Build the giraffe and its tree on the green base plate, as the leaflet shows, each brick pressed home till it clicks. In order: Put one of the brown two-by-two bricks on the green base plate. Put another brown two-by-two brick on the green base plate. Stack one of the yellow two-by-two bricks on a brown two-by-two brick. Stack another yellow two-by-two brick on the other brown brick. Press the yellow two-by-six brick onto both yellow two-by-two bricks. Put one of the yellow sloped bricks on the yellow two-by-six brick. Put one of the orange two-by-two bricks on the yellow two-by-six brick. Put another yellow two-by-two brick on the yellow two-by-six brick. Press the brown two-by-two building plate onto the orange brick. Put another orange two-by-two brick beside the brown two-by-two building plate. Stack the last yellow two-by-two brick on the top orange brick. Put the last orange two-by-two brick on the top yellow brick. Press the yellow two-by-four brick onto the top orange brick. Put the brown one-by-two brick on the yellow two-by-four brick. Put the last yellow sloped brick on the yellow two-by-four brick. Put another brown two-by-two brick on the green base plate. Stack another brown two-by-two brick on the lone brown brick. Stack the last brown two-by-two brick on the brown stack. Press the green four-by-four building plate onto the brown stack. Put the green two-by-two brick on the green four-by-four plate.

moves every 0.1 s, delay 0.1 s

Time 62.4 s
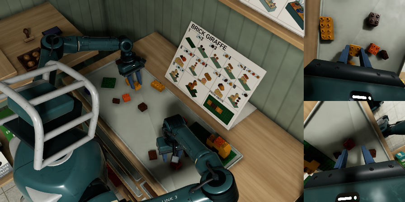C550 R517772403500600500403500475044e541694336 L483775500521594473421500439030e401709492

R504500494 L535489466e523491499
R505500494 L537492464e528491498
R505500494 L536493464500499500500e530493497
R503500495 L537493464e531493495
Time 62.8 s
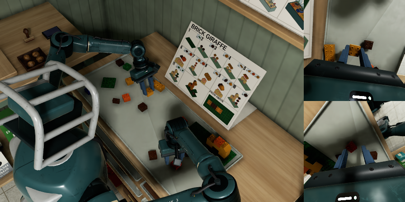C550 R519772401500600500403500475044e541694333 L498771485521594473422500438030e413705492

R502500497 L537493463500499499500e534492493
R501500498 L537492463500499499500
R501500498 L536492464
L537493464500498500500
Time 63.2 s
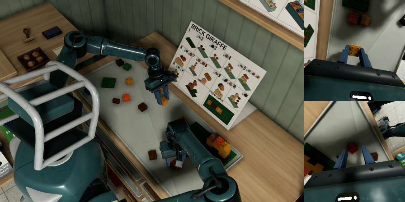C550 R519772400500600500403500475044e542694332 L512768471521594474422500437030e425703489

L537494464e537495484
L537493464500499499500e538493481
R500500500 L536492464500499499500
L536492464
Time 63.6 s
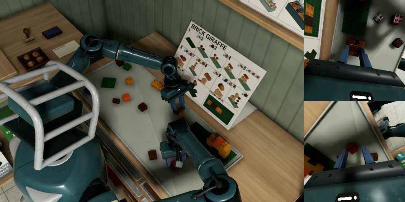C550 R519772400500600500403500475044e542694332 L530764453522594474424500435030e445700480

L536493464500499500500
L537493464500498500500e534499470
L536493464e535499466
L534495467500499499500e531502466
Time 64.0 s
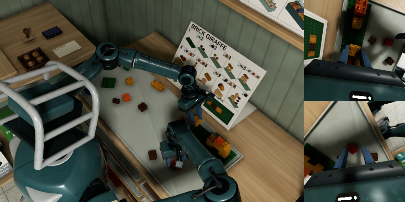C550 R520772399500600500403500475044e542694332 L546761437522594475425500434030e461701466

L531499470e527506467
L524505477
L516510483
L509511491
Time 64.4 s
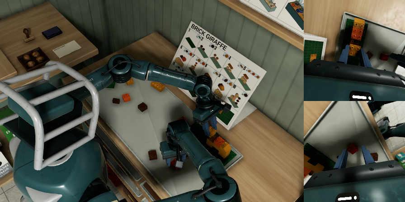C550 R520772399500600500403500475044e542694332 L556762427522594474425500433030e470703456

L504509497
L501505500
hold
hold
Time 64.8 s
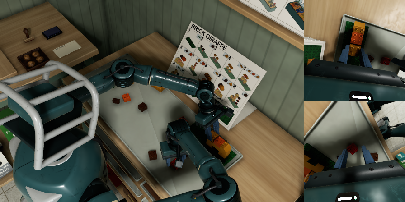C550 R519772400500600500403500475044e542694332 L558765425523594474426500433030e472706453

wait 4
L501501498
L502501497
L502502497
L502504498
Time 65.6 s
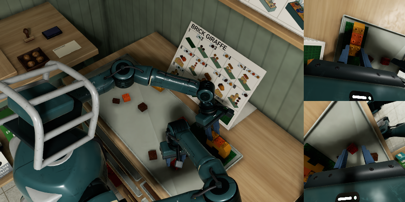C550 R519772400500600500403500475044e542694332 L558765425523594474426500433030e472706452

L501508499500499500500
L501513499
L501512498500500500500
L501510499
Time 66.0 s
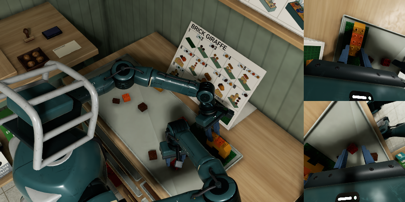C550 R519772399501600501403501475044e542694332 L558766425523594474426500433030e472707452

L500506499
L500502500
L500501500
hold
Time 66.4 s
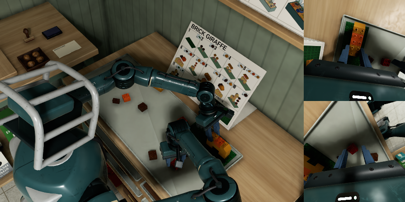C550 R519772399500600500403500475044e542694332 L558766425523594474426500433030e472707452

hold
L500500500500500500513
hold
L500500500
hold
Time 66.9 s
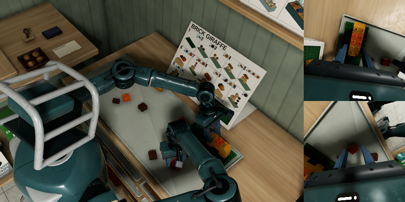C550 R519772400500600500403500475044e542694332 L558766425523594474426500433043e472707452

L500498500
L498491502
L495481506e495486506
R500500500 L490471511500497500500e489477512
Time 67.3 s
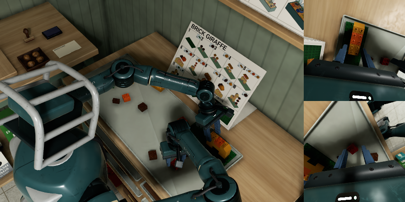C550 R520772400500600500403500475044e542694332 L557762426523594475426500433043e471704454

L485467515500494500500
L476472521500491500500
L468483526500488500500
L462496529500486501500e462483534
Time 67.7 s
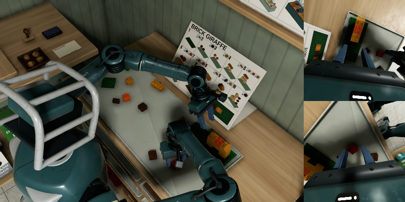C550 R520772399500600500403500475044e542694332 L549751433526594478434501425043e464696461

L460506529499485501500e461486531
L459510529499484500500e459488528
L458511530500483500500
R503501504 L457512530500482501500
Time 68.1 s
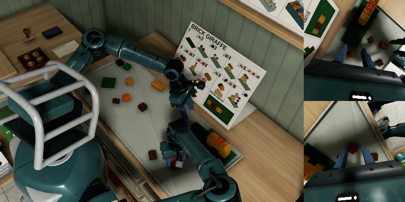C550 R520772400500600500403500475044e542694332 L529754448532594485457501410043e442688478

R506501508 L458512530500482501500
R507502509 L458512530500481501500e459495515
R508502510 L458512530499481501500e458501514
R510503513 L458512530500482501500e456510515
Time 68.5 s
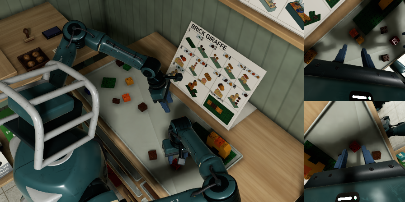C550 R523773403500600500403500475044e541695335 L511760461534594494484500401043e423688485

R512503517 L458512530500482500500e455518514
R513503518 L458512530500482500500e454520511
R513504517 L458512530500483501500e454523508
R512503514 L458512530500484501500e455524504
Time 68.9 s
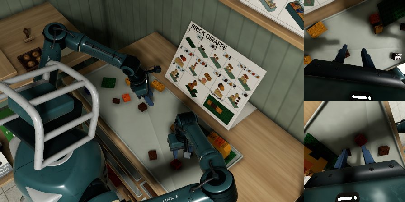C550 R527774410500600500403500475044e541697339 L494764473535594503508500400043e408694490

R510503512500500500500 L458512530500485501500
R509503512 L460512527500487501500
R508502512 L464512525501489500500e461523494
R507501508 L471512520501491500500
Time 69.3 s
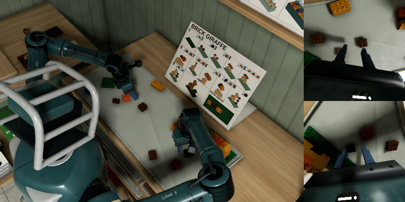C550 R532775415500600500403500475044e540699344 L477769485533594510529500404043e388703490

R504501505 L478511515500494501500
R503501504 L488510509
R503501504 L495509504
L499505501500500500500
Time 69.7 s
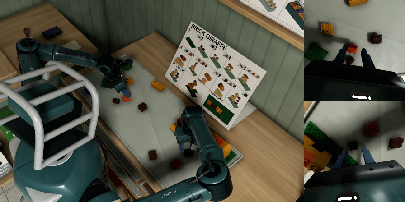C550 R534776418500600500403500475044e539700346 L469774491532594512536500407043e377710488

hold
R500500500 L500500500
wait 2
R500508500
R500516500
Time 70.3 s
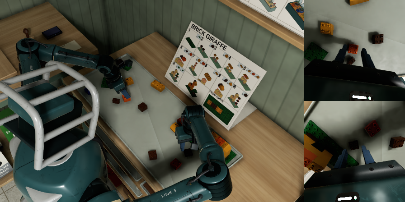C550 R534776418500600500403500475044e539701347 L468775491532594512536500407043e377710488

R500519500
R500518500
R500513500
R500508500
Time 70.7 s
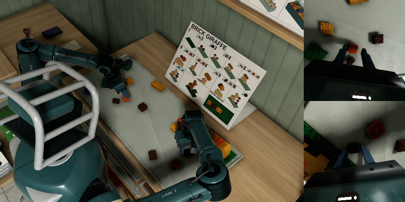C550 R534784418500600500403500475044e540705348 L468775491532594512536500407043e377710488

R500504500
hold
hold
R500500500500500500460
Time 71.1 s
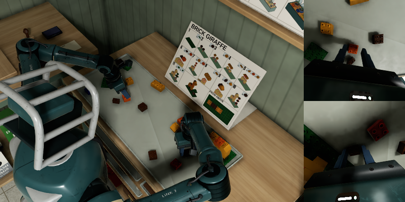C550 R534785418500600500403500475044e540706348 L468775491532594512536500407043e377710488

R500500500500500500460
R500500500500500500460
hold
R500498500
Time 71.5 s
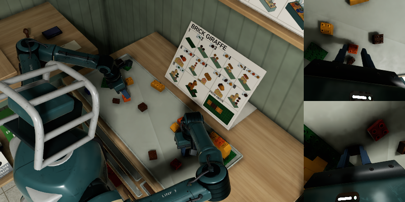C550 R534785418500600500403500475031e540706348 L469775491532594512536500407043e377710488

R500490500
R501479500500499500500
R501465500500495500500
R502455500500490500500e498477493
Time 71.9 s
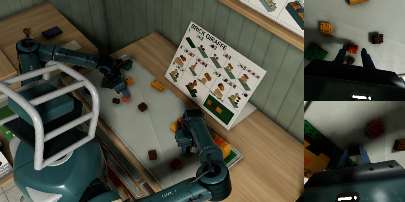C550 R534779418500600500403500474031e540703347 L469775491532594512536500407043e377710488

R509455501500487500500e497478495
R518461501500485501500
R529473501499484501500
R538483502500483500500
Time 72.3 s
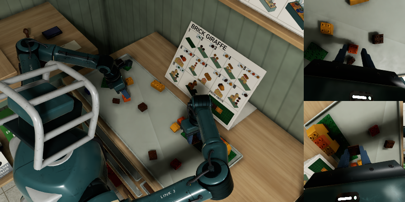C550 R540761418500600500411500454031e539695344 L468775491532594512536500407043e377710488

R543494502500484500500
R544501502500486499500
R536508502500490499500
R525513501500494499500
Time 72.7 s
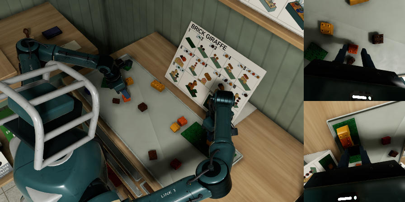C550 R558759419499600500423499436031e539698347 L469775491532594512536500407043e377710488

R513514501
R504511501
R500506500
hold
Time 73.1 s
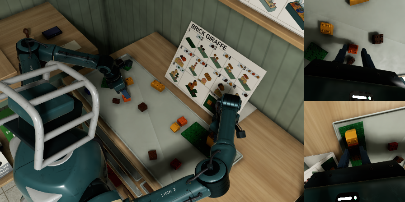C550 R563763419500600500425500434031e539702349 L468775491532594512536500407043e377710488

hold
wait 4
R501501499 L499506500500499500500
R502501498 L499513501
R502502498 L499515501500499500500
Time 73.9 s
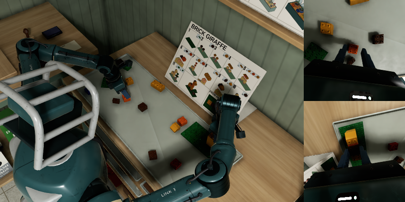C550 R563763419500600500425500433031e539702349 L468776491532594512537500407043e377710488

R501504499500499500500 L500514500
R500508500 L500510500
R500513500 L500507500
R500512500
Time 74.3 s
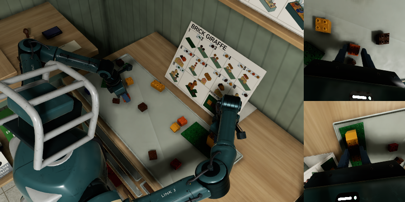C550 R563764419501600500426500433031e539702348 L468782491532594513537500407043e378711488

hold
R500506500 L501501501
R500503500
R500502500
